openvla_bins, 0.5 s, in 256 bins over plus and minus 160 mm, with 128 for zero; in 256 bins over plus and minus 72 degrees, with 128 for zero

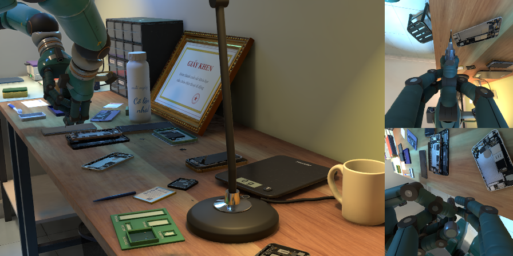R -285 -39 1229, -37 56 74, 40 81 -42, 21, tips 0 -19 145, 12 19 147, -12 19 146. L -278 -56 1213, 39 82 -41, 85 -14 51, 3, tips 0 10 145, 12 -11 147, -12 -9 146. Base. Camera 391, -2 -97 -25

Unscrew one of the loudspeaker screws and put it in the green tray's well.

128 128 128 128 128 128 23 128 132 128 128 123 128 128 125 128 128 128 128 128 128 128 0 128 128 128 128 128 128 128 128 128 128 128 128
